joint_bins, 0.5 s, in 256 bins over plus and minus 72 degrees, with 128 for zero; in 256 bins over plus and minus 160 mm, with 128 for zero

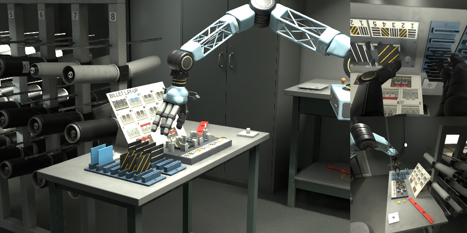R joints 28 64 59 91 -66 60 -17, 814 92 998, 9 -3 -100, 39 92 0, 93, tips 0 -31 176, 30 107 170, 0 85 178, -30 107 170. Torso joints 629. Base. Camera 392 2115 1509, 20 -95 -22, -98 -20 0

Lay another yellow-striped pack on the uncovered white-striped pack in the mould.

99 121 113 132 94 121 174 154 128 128 128 128 128 128 128 128 128 128 128 128 128 128 128 128
